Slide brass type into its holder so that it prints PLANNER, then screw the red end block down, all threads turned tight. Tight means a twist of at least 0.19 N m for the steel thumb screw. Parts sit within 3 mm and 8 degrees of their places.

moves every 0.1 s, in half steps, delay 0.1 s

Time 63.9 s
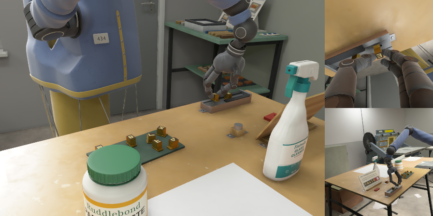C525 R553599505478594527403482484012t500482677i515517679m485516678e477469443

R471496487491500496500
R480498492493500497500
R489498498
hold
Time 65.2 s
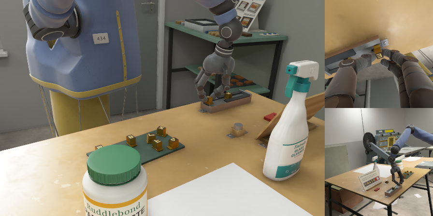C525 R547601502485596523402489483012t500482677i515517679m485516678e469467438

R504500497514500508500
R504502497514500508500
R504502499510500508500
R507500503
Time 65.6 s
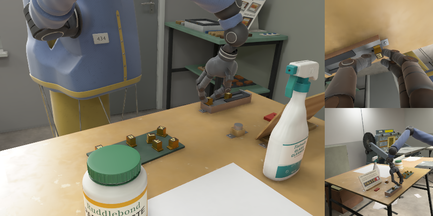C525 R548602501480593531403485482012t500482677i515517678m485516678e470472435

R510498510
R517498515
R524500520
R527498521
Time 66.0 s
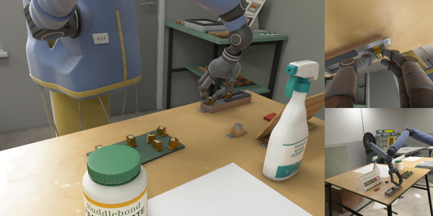C525 R550602502478592533403484482012t500482677i515517678m485516678e472473436

R527498523
R527500521e524506518
R525500522e522506518
R520498517e517506513
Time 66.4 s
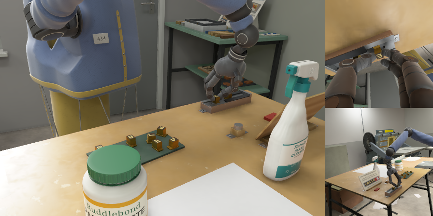C525 R556602506478592533403483482012t500482677i515517678m485516678e478474440

R513498512e512506508
R507498507e507504503
Re504506499
hold
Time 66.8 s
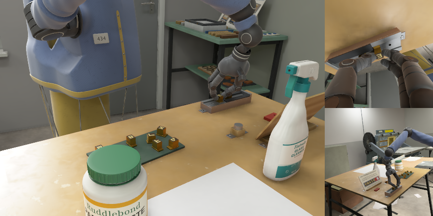C525 R559602508478592533403484482012t500482677i515517678m485516678e480474443

hold
hold
hold
R498500502
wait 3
Rt500501500i500499500
Rt500499500i500499500
Rt500498500i500502500m500502500
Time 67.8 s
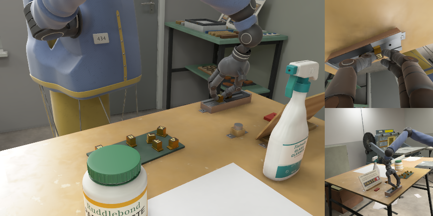C525 R559602508478592533403484482012t500482677i515517678m485516678e480475442

Rt500497500i500503500m500503500
Rt500496500i500505500m500505500
Rt500492500i500508500m500508500
Rt500492499m500507500
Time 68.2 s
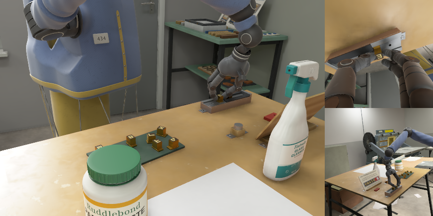C525 R559602508478592533403484482019t500478677i515521679m485519678e480475442

hold
hold
hold
R498492502m500501500
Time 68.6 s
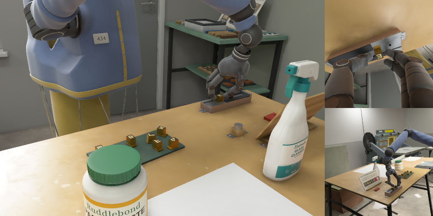C525 R559602508478592533403484482031t500472676i515526678m485525678e480475442

R498480500
R487466488499496496500t500501500
R469456467498488490500
R446460441492478481500e425436480
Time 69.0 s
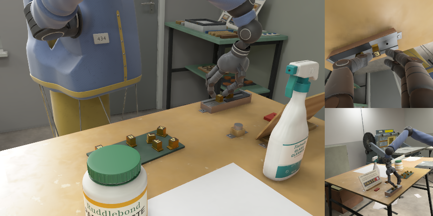C525 R557598506479592532403486480032t500472676i515526678m485526678e478472442

R425476417484470471500e401428473
R414490407477464464500e386430469
R409496402470462459500e376434471
R410496404466464460500e377442477
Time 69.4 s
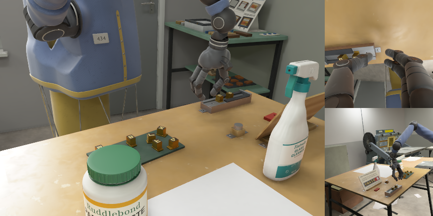C525 R541594488496599516409503458031t500472676i515526678m485526678e457458436

R412496403462464463500e379452477
R411498401463462468500e383468474
R411500401465462476500e384484470
R413500401471464485500e383500464
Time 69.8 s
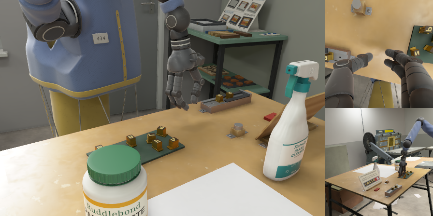C525 R522593466520598493426510433031t500472676i515526678m485526678e429447431

R413498401476464494500e378512459
R415496398482462503500e374522459
R417496398490462512500e377528465
R418498396495462517500e384530470
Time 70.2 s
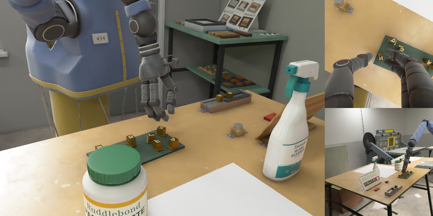C525 R503593444526595485449501414031t500472676i515526678m485526678e402449423

R418496396500462522500e398528477
R419500398502462522500e409538475
R418506396502462520500e410562465
R422516401499464515500e412588454
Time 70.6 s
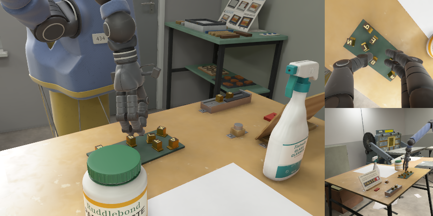C525 R484594422516598492476497403031t500472676i515526678m485526678e378456418

R427528410496468509500e412614448
R444528433495476505500e428604457
R466518462494486503500e456570474
R487504484494494501500e484534489
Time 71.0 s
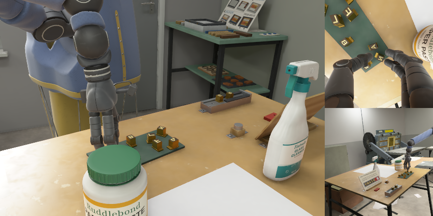C525 R470600405513599494497495400031t500472676i515526678m485526678e358476409

Re495514495
hold
hold
hold
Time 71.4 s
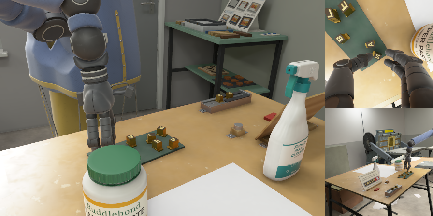C525 R469600404512599493499493400031t500472676i515526678m485526678e356480408

hold
hold
R501494504
hold
hold
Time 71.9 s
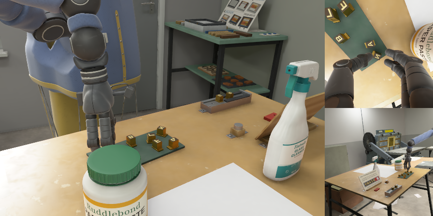C525 R469600404512599493499493400031t500472676i515526678m485526678e356480408

hold
R501500504e499514494
R501504506e498524490
R501510506500498500500e498530488
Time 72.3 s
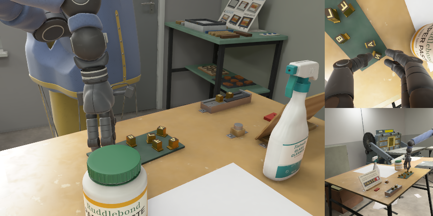C525 R469600404512599493499493400031t500472676i515526678m485526678e356481408

R501514506e497534486
R501520504e499534486
R501520504e497536486
R501514504e496532489
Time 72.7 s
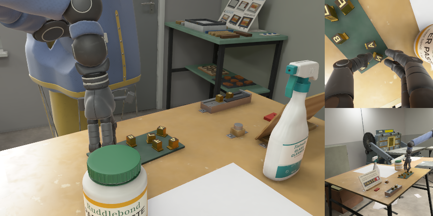C525 R469605404512599493500493400031t500472676i515526678m485526678e356486405

R499508504e494528491
Re495518495
hold
hold
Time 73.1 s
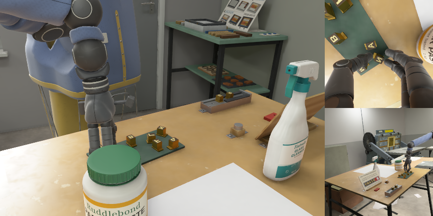C525 R469607405512599493500493400031t500472676i515526678m485526678e355491404

Rt500504500i500494499m500496500
hold
Rt500504500m500496500
Rt500504500i500496500m500496500
Rt500504500m500496500
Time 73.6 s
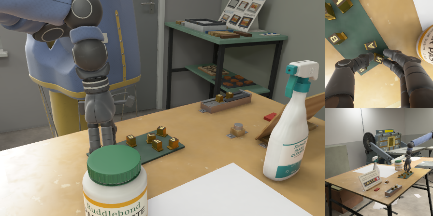C525 R469607405512599493500493400023t500476676i515521678m485522678e356491404

Rt500503499m500498499
Rt500511496i500491497m500491497
Rt500517493i500486495m500486495
R500492502
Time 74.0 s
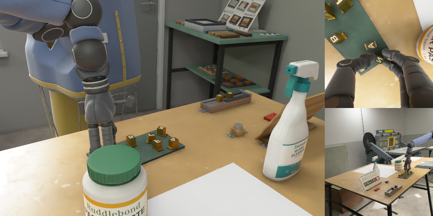C525 R469607405512599493500493400013t500482675i515515677m485520677e355491404

R500484502t500513495m500485495
R503468506500502500500t500509497i500499500m500487496
R509446513500506500500t500506498i500503501m500488496
R523440534502518500500t500504499i500505502m500490497
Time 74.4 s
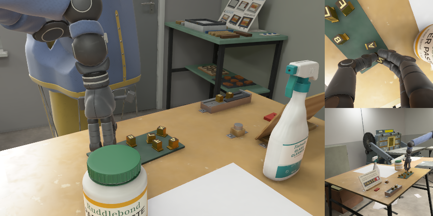C525 R470602405513599493499493400007t500484675i515506673m485521678e355490404

R544448561502536498500t500502500i500506503m500492498e548460505
R563468583503548493500t500501500i500505502m500493498e568460503
R574484596504556487500t500501500i500504502m500494498e573470500
R575496600504560481500t500499500i500504501m500495499e575478500
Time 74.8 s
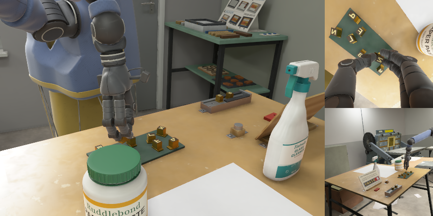C525 R481593418514599490471495405012t500482676i515512676m485521678e365481405

R572498598504558479500m500496499e577482499
R573498602506558476500i500503501m500497499e590482503
R576498599508558478500e600478509
R576498599510558480500t500503499i500499500m500496499e613476517
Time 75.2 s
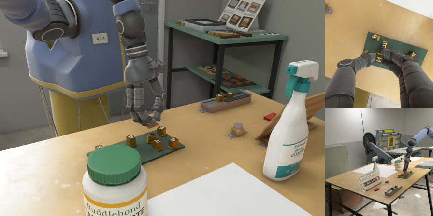C525 R497593438523596484433504426015t500480677i515516677m485520678e385475406

R576498599511558486500t500504499e625474524
R574498598512556489500m500495499e633472535
R571498594513554495500e633488535
R571496592515554501500e634496541
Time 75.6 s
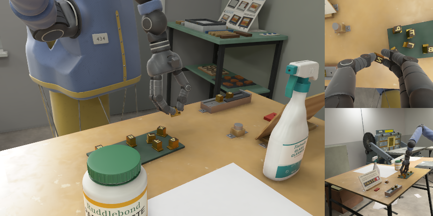C525 R514593458525595481409516461014t500481676i515515677m485520678e414467412

R571498590513554506500t500501500i500501501m500496499
R573496590512556510500m500497499
R570496588510554510500t500501500
R573500590508554511500i500501500e625504575
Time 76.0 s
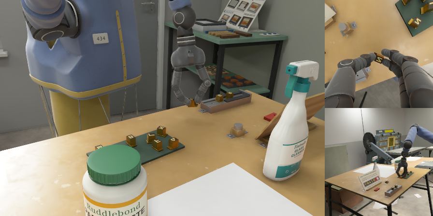C525 R530593477512598482401513503015t500480677i515516678m485520678e445465424

R575506593504558511500m500498499e631512584
R576514595502558510500t500501499e623518588
R571524592501556506500e608500605
R555522573498544500500e576484595
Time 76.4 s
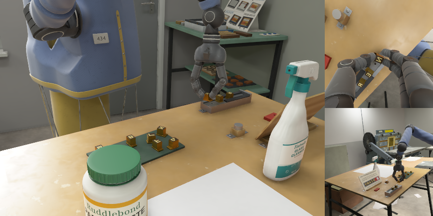C525 R546596496497599483410505544016t500480677i515516678m485520678e472466441

R531510543498526498500e542490557
R514502520500512498500t500503499m500497499e516502519
R503498504502504498500i500499499m500496499
Rt500504499i500498499
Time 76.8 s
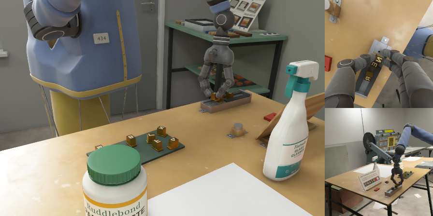C525 R553599504494598483419506559016t500480676i515516678m485520678e484464455

Rt500503499
hold
R503500504498498502500
R504504501497496505500i500500501
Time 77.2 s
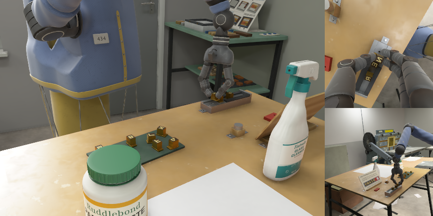C525 R553599504495598483419506559014t500480676i515515677m485520678e484464455

R504506499497496505500t500502500m500497499
R502506502t500501500i500501500
R498506502500500502500i500501500
R498504502503500504500
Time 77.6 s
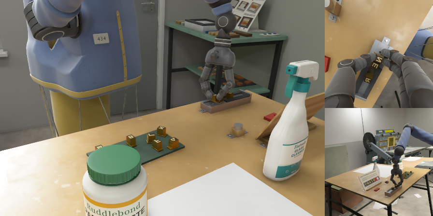C525 R553600503492598482418504557015t500480677i515515678m485520678e486465457

R500502502505500505500m500498499
R502502500512500508500i500501500
R504502497514500509500
R503502495512500508500
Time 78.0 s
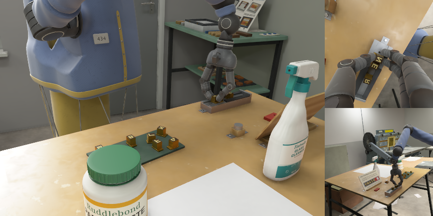C525 R554601503488598488418497557016t500480677i515516678m485520678e486467455

R504500501507500505500t500501499
R507498507
R513498512m500497499
R520498517t500504499i500498500m500496499
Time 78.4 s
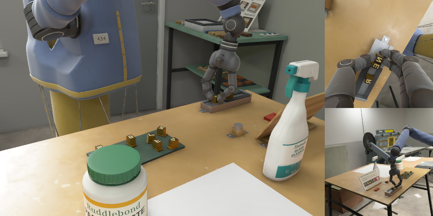C525 R555602503485599493418492557016t500480676i515517678m485520678e486470453

R520498517t500506498i500496499m500494498
R515498513t500507498m500493498
R508498509500500500500t500505498m500494498
Rt500503499i500501500m500495499
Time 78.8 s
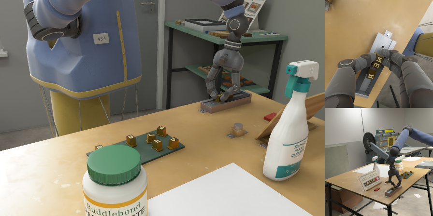C525 R558602505484598492418491557013t500481676i515513677m485520678e489471456

Rt500502500m500496499
Rt500501500
Rt500501500i500502501m500497499
hold
Rt500501500
R501500504i500501500
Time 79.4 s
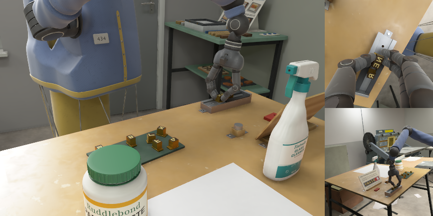C525 R559602505484599493418491557014t500481677i515515678m485520678e489471456

hold
Ri500501500m500498500
R498500502t500500499
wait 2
Rt500501501m500499500
Rt500500501m500501500
Rt500498501i500502500m500503500
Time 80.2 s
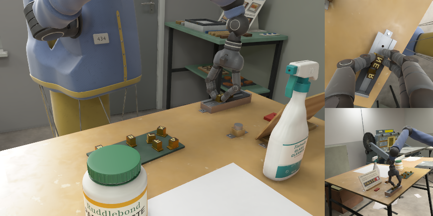C525 R559602506485599493418491557016t500480676i515516678m485520679e489471456

Rt500496500i500504500m500504500
Rt500495500i500505500m500504500
Rt500495500m500502500
hold
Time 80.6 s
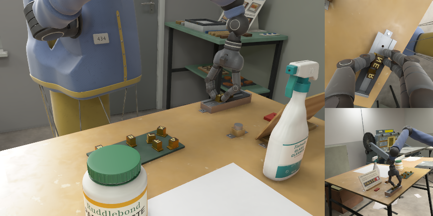C525 R559602506485599493418492557021t500478677i515519678m485524679e489471456

R500496502t500496501
R498486500
R493474495500498500500
R475462474500494498500t500500499i500501500e464468483
